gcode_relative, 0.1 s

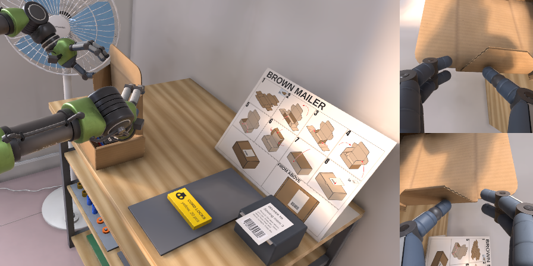R 501 -158 978, 89 45 -11, 10 5 99, 41, tips 0 -30 145, 12 28 146, -12 29 147. L 586 57 979, 35 -93 -11, -3 10 -99, 43, tips 0 32 146, 12 -28 147, -12 -29 147. Base. Camera -99 -666 1433, 74 38 -56, 54 -83 15

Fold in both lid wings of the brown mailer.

T1 G91 G1 X0.0 Y-0.8 Z0.5 A1.3 B0.0 C0.2 S43.6
T2 G91 G1 X0.0 Y0.5 Z0.5 A-0.8 B1.3 C-0.4 S43.8
